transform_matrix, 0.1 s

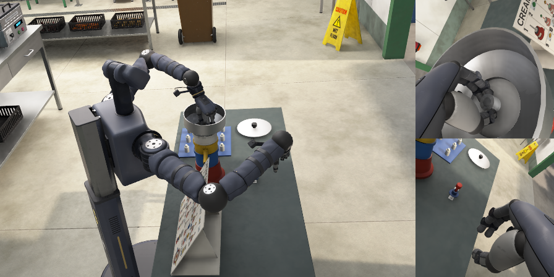R 476 -410 304, 1 4 -100, 58 82 4, 27, tips 15 26 124, 24 67 125, 6 68 125, -10 40 66, -21 39 59. L 407 23 292, -3 7 -100, -24 97 7, 18, tips 16 -28 124, 24 -62 125, 6 -60 125, -10 -43 56, -22 -42 51. Base. Camera -337 -1480 1336, 37 74 -55, 87 -49 -7
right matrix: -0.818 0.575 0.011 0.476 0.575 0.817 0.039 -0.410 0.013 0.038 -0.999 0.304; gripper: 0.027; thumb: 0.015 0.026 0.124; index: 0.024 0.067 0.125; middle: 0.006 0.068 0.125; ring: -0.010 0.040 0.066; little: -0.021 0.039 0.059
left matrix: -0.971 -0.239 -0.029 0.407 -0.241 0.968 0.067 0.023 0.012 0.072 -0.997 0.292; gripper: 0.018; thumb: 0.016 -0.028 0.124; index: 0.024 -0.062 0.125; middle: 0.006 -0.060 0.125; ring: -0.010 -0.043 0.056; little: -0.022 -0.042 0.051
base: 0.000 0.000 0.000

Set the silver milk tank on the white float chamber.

right gripper: 0.026; thumb: 0.015 0.025 0.124; little: -0.021 0.039 0.058
left matrix: -0.971 -0.240 -0.013 0.406 -0.240 0.971 0.007 0.026 0.011 0.010 -1.000 0.289; gripper: 0.002; thumb: 0.018 -0.048 0.118; index: 0.022 -0.051 0.121; middle: 0.006 -0.052 0.121; ring: -0.011 -0.042 0.056
